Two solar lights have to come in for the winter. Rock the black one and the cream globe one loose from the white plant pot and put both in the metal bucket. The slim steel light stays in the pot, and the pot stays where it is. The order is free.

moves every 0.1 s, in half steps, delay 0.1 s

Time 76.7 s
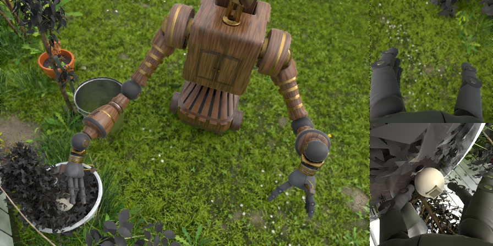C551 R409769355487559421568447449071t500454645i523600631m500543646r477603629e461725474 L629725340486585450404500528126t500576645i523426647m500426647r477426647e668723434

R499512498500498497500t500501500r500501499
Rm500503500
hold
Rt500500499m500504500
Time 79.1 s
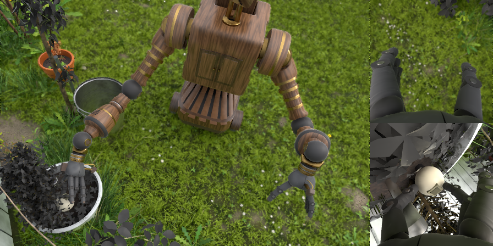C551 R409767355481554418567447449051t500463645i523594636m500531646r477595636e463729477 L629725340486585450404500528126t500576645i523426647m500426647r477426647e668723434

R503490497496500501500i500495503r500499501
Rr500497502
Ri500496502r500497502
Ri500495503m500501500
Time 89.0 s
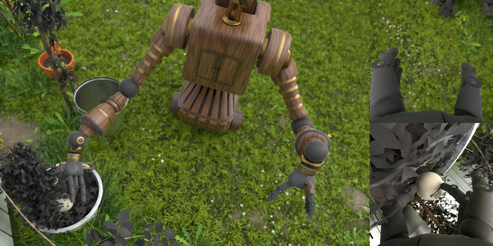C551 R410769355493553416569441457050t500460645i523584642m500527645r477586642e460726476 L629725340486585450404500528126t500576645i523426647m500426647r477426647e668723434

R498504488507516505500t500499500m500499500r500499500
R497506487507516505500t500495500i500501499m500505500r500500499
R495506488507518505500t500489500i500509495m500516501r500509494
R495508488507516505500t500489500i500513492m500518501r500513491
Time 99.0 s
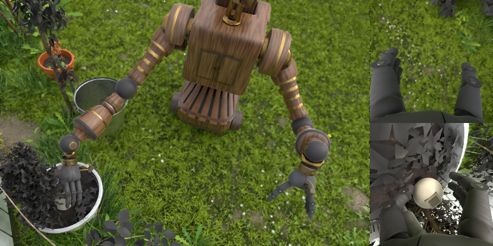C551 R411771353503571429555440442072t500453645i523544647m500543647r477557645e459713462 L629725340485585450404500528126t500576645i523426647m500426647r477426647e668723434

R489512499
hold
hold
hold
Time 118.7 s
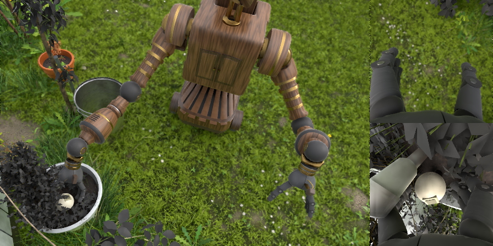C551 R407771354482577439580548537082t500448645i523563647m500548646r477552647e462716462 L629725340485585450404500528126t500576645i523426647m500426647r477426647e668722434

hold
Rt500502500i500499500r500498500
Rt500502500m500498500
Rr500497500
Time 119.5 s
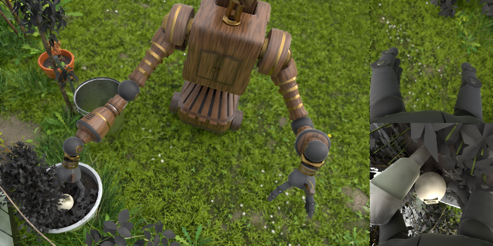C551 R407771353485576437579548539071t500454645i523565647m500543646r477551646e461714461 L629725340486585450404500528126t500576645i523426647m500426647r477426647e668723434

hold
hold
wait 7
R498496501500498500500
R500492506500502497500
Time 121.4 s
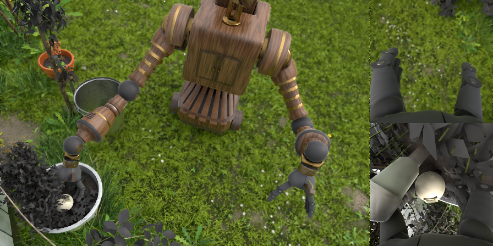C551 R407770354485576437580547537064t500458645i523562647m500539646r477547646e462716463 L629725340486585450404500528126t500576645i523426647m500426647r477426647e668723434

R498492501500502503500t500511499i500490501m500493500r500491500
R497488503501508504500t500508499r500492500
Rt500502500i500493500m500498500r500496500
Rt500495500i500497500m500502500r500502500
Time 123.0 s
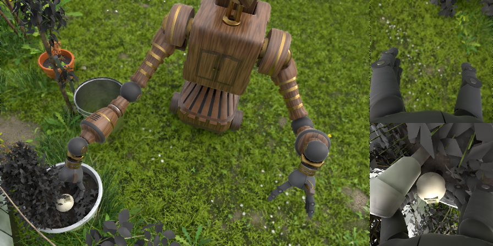C551 R407770354477576439580550533057t500462644i523561646m500536646r477541646e464718463 L629725340486585450404500528126t500576645i523426647m500426647r477426647e668723434

R498504501505512506500i500479501
R500504503508524509500
R501504504508530512500
R501504504509530511500i500483501m500483497
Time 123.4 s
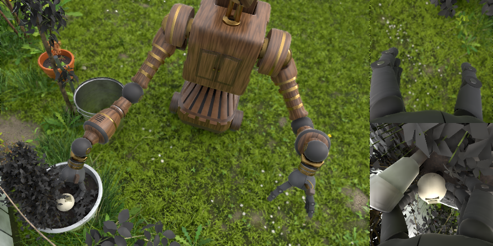C551 R408770356466576445581553523050t500467643i523556647m500535647r477540645e468722464 L629725340486585450404500528126t500576645i523426647m500426647r477426647e668723434

R500504500506522508500t500516496i500483500r500486499
hold
Rt500512498m500486497r500484499
hold
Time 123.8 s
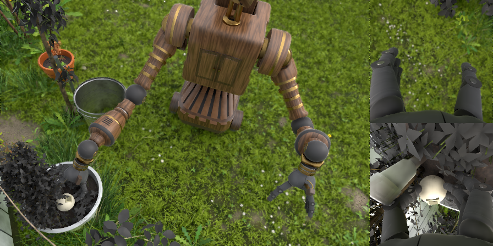C551 R408769357461577449582554518044t500471643i523555647m500532646r477540645e469722463 L629725340486585450404500528126t500576645i523426647m500426647r477426647e668723434

Rt500509499i500488500m500489498r500487500
R496504498503502503500t500503499i500496500m500497499r500496500
R496502501500502500500t500500499i500501500m500501500r500501500
Rt500498500i500501500m500503500r500505500
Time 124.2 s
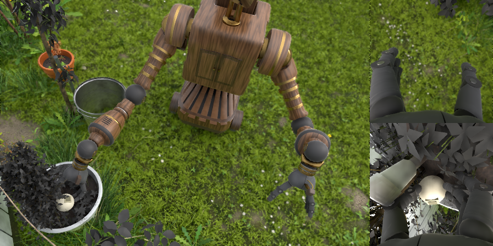C551 R407770357462577448583553517045t500470643i523557647m500532646r477538646e469722463 L629725340486585450404500528126t500576645i523426647m500426647r477426647e668723434

Rt500497500i500502500m500504500r500506500
R503502500501500502500t500496500i500503500m500505500r500507500
Rt500483501i500507500m500514500r500511500
Rt500480502i500509500m500514501r500512501
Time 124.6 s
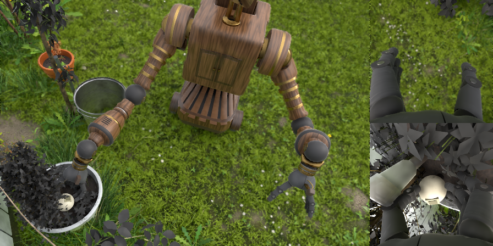C551 R407770357462577449583553517056t500465643i523561647m500539646r477542645e469722463 L629725340486585450404500528126t500576645i523426647m500426647r477426647e668723434

Rt500479501i500509499m500509500r500512501
Rt500483500i500507499m500502500r500511501
R502502499500498500500t500496500i500504499r500503501
R500504494497486497500t500509500i500498500m500498500r500497500
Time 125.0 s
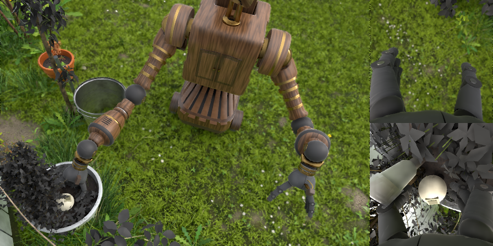C551 R407769357461577449583553518083t500447644i523569647m500547646r477546647e469722463 L629725340486585450404500528126t500576645i523426647m500426647r477426647e668723434

R498506491496476493500t500513500i500495501m500497500r500496500
R495506488495472491500t500511500
R495506488494472492500i500493502r500498500
R497506490494474492500
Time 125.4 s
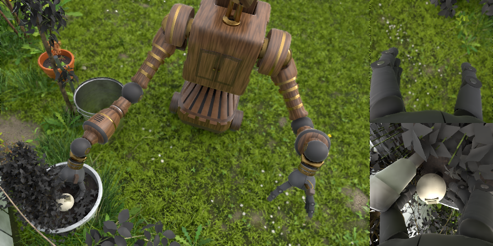C551 R407770354478577440580549534068t500459644i523565647m500545646r477540646e464718463 L629725340486585450404500528126t500576645i523426647m500426647r477426647e668723434

R495504491495478494500i500498500r500501500
Rt500502500i500501500
hold
R500504497499494498500i500499500
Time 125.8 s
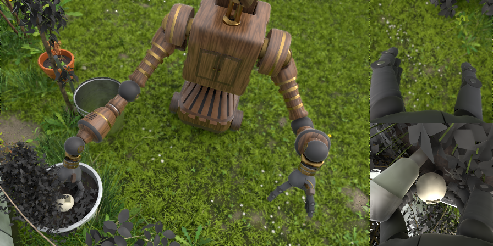C551 R407770354483576438579548537067t500460644i523566647m500544646r477541646e462716462 L629725340486585450404500528126t500576645i523426647m500426647r477426647e668723434

R500504497
Rt500500501
hold
R499504498501496502500t500501500i500499501r500501500
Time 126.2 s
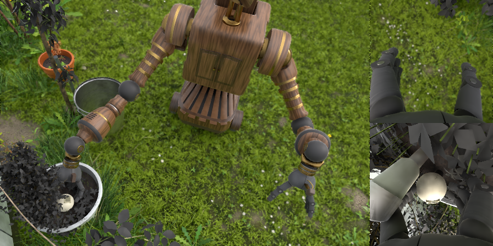C551 R407770354483576437580548537067t500460645i523565647m500544646r477541646e462716462 L629725340486585450404500528126t500576645i523426647m500426647r477426647e668723434

R500502500501500504500
R500502500503498503500
Rt500504500i500493501m500496500r500497500
hold
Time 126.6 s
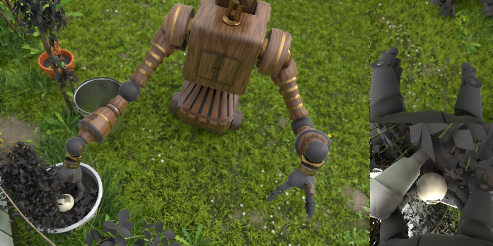C551 R407770354481577439579549536065t500460644i523564647m500543646r477540646e463716462 L629725340486585450404500528126t500576645i523426647m500426647r477426647e668723434

hold
Rt500506499m500497500r500498500
Rt500507499
Rt500509499i500494501m500496500r500497500
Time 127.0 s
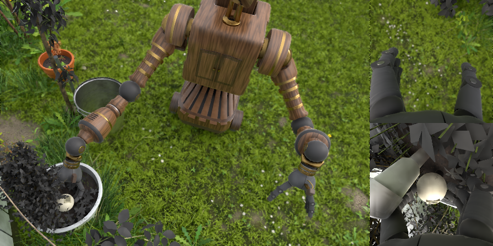C551 R407770354481576439579549536062t500461644i523564647m500541646r477538646e463716462 L629725340486585450404500528126t500576645i523426647m500426647r477426647e668723434

Rt500509499i500492501r500496500
Rt500510499m500496500r500495500
Rt500511499i500491501m500496500r500495500
hold
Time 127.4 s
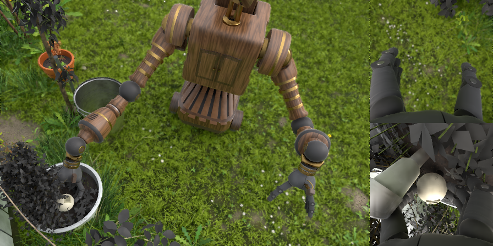C551 R407770354481576438579549536061t500461644i523563646m500540647r477538646e463716462 L629725340486585450404500528126t500576645i523426647m500426647r477426647e668723434

R498500501500498503500t500513498m500495499r500494499
R498498501500502503500
R500496503501502502500
R500494503501502504500
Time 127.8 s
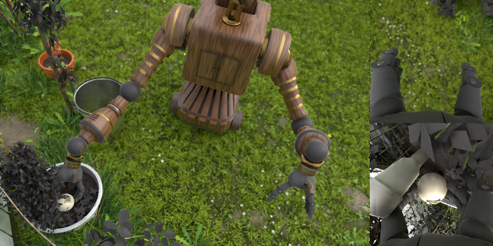C551 R407770354478576439579550534060t500462644i523562646m500540646r477538646e463718463 L629725340486585450404500528126t500576645i523426647m500426647r477426647e668723434

R500492503501504504500
R498490501500504503500
R498490501
Ri500492501m500494500r500492500
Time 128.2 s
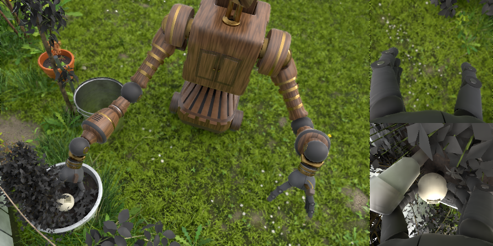C551 R407770354474575440579552532058t500464644i523561647m500540646r477538646e464720464 L629725340486585450404500528126t500576645i523426647m500426647r477426647e668723434

hold
hold
R497488500
R497486500
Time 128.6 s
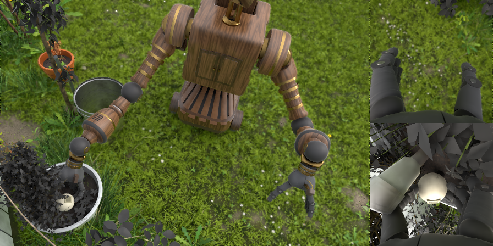C551 R407770355474575440579552532058t500464644i523561647m500539646r477538646e464720464 L629725340486585450404500528126t500576645i523426647m500426647r477426647e668723434

R497484500
R496482501
hold
hold
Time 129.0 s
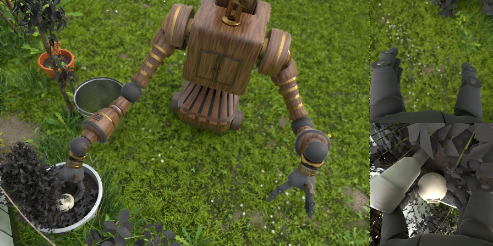C551 R407769355474575439579552531056t500465644i523562646m500539647r477538647e464720464 L629725340486585450404500528126t500576645i523426647m500426647r477426647e668723434

hold
R497486503
R498488507
Ri500490502r500492499
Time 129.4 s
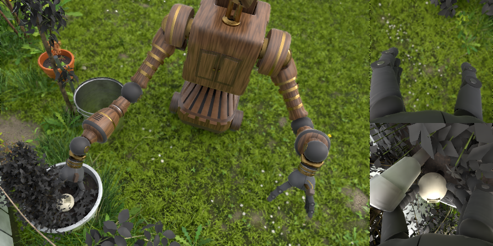C551 R407769355474575439579553531054t500466644i523562646m500538647r477537647e464721465 L629725340486585450404500528126t500576645i523426647m500426647r477426647e668723434

Rt500508499i500489502
R497492503
hold
hold
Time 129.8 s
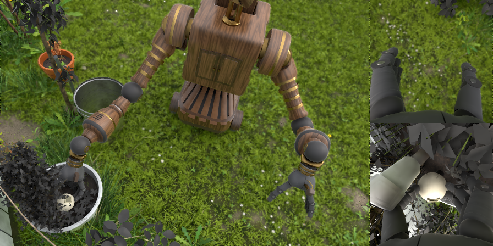C551 R407769355474575439579552531054t500466644i523562647m500537647r477537646e464721465 L629725340486585450404500528126t500576645i523426647m500426647r477426647e668723434

Rt500504499i500495501m500498500r500497500
Rt500500499i500501500m500501500r500501500
Rt500498500i500502500m500502500r500502500
Rt500497500i500502500m500503500r500503500
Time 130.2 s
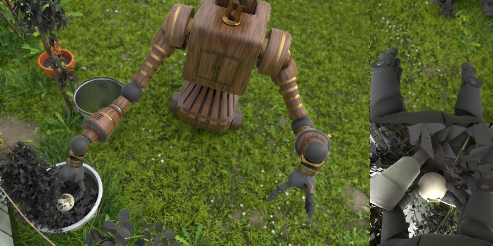C551 R407769355474575439579552531056t500465644i523565646m500539647r477538647e464721465 L629725340486585450404500528126t500576645i523426647m500426647r477426647e668723434

Rt500496500i500502500m500504500r500504500
Rm500503500r500503500
Rt500497500r500503500
Rm500502500r500503500
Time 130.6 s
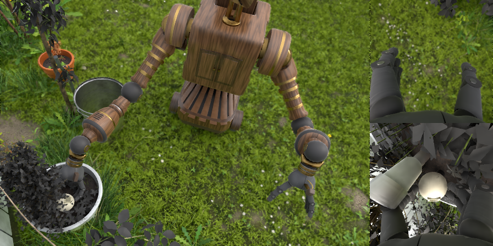C551 R407768355474575439579552531062t500463644i523567646m500542647r477540646e464721465 L629725340486585450404500528126t500576645i523426647m500426647r477426647e668723434

Rt500498501
Ri500500501r500503500
Rt500498500
Ri500499501m500499500r500503500
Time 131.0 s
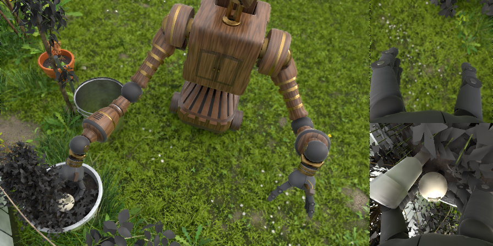C551 R407768355474575439579552531065t500461645i523568647m500543647r477541646e464721465 L629725340486585450404500528126t500576645i523426647m500426647r477426647e668723434

hold
hold
R498492501i500498500r500503500
R498488501t500501500
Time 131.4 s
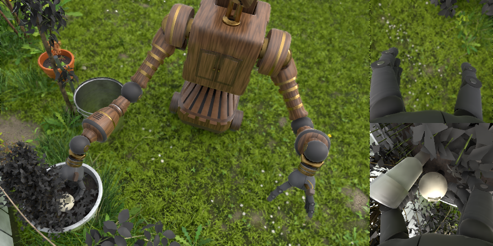C551 R407768355474575440579552532065t500460644i523569646m500543647r477542646e464721465 L629725340486585450404500528126t500576645i523426647m500426647r477426647e668723434

Ri500497500
Ri500496501
hold
Ri500495501r500501500
Ri500494501m500499499
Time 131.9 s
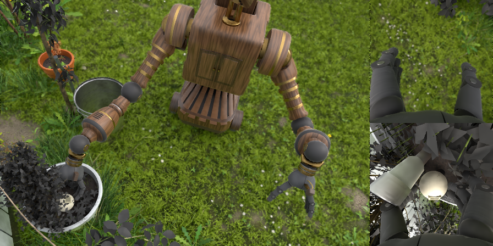C551 R407767355474575439579552532064t500461644i523569646m500543647r477543646e464721465 L629725340486585450404500528126t500576645i523426647m500426647r477426647e668723434

R502496506498502504500
R508496509496504508500i500494502
R512492514496502511500i500494502m500499500r500500501
R514486517496500511500
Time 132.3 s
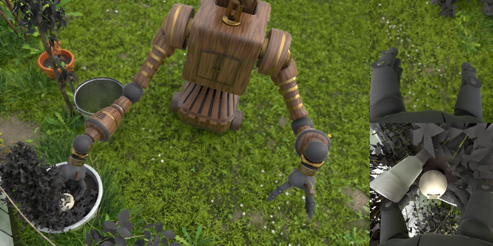C551 R408767357469572438577557528063t500461644i523566647m500542646r477542646e466725469 L629725340486585450404500528126t500576645i523426647m500426647r477426647e668723434

R517482517496500511500m500500501
R517480517498498510500r500499500
R512486511500498506500
hold
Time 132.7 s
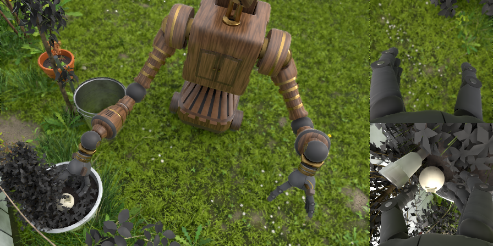C551 R412763360464569436573563526063t500461644i523565647m500542647r477542647e468730474 L629725340486585450404500528126t500576645i523426647m500426647r477426647e668723434

hold
R498500501i500498501
hold
R500496503i500498500
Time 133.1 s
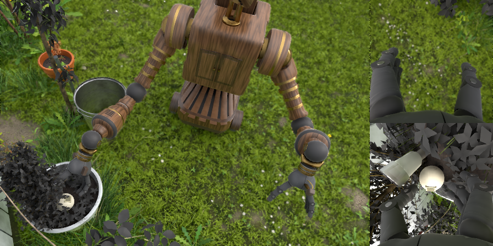C551 R412763360464569437573563527063t500461644i523566647m500542647r477542647e468730474 L629725340486585450404500528126t500576645i523426647m500426647r477426647e668723434

R503492503i500498500
hold
hold
hold
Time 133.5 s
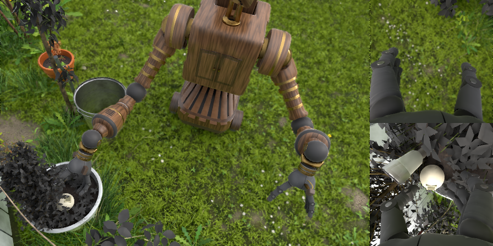C551 R412762360465569437573562527063t500461644i523566647m500542647r477542647e468730475 L629725340486585450404500528126t500576645i523426647m500426647r477426647e668723434

Rt500503501i500499500m500496500r500496500
R498498501t500511501i500500499m500488500r500488500
hold
Rt500511500m500488499r500488499
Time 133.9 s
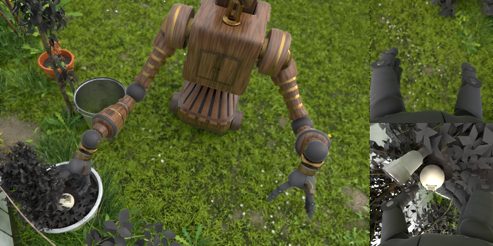C551 R412762360465569437573562527048t500468645i523567646m500534647r477534647e468730475 L629725340486585450404500528126t500576645i523426647m500426647r477426647e668723434

Rt500505500i500499501m500489500
Rt500505500m500495500r500494500
Rt500500499m500501500r500495500
Rt500502499i500497500m500498499r500501500
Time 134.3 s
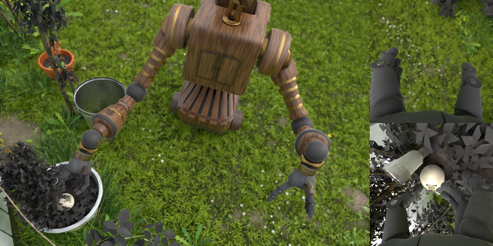C551 R412762360465569437573562527039t500473645i523568646m500529647r477525647e468730475 L629725340486585450404500528126t500576645i523426647m500426647r477426647e668723434

Rt500511497i500492502m500492498r500497499
Rt500521493i500485503m500486497r500492498
Rt500526489i500481503m500483495r500487496
Rt500519492i500482503m500483495
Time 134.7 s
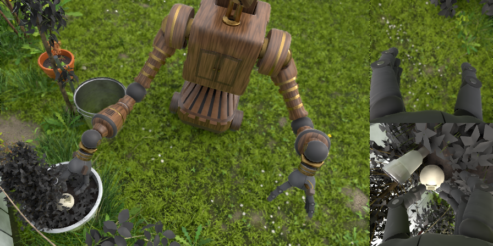C551 R412762360465569437574562527023t500486641i523561648m500526646r477519645e468730475 L629725340486585450404500528126t500576645i523426647m500426647r477426647e668723434

Rt500514495i500483501m500477494r500491498
Rt500509498i500487500m500476493r500494499
Rm500476493r500495500
Rt500507499i500490500
